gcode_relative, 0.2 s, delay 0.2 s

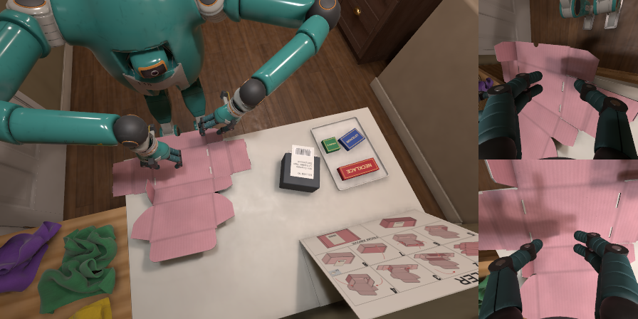R 449 -20 87, -1 2 -100, 4 100 2, 48, tips 0 -33 145, 12 32 147, -12 32 147. L 358 150 80, -8 -57 -82, -2 82 -57, 49, tips 0 34 146, 12 -32 147, -12 -32 147. Base. Camera 736 158 751, -35 8 -93, 24 97 0

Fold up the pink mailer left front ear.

T1 G91 G1 X0.1 Y1.0 Z-24.8 A0.0 B0.0 C0.0 S48.3
T2 G91 G1 X-6.5 Y12.4 Z-23.4 A-2.2 B0.3 C0.0 S49.4
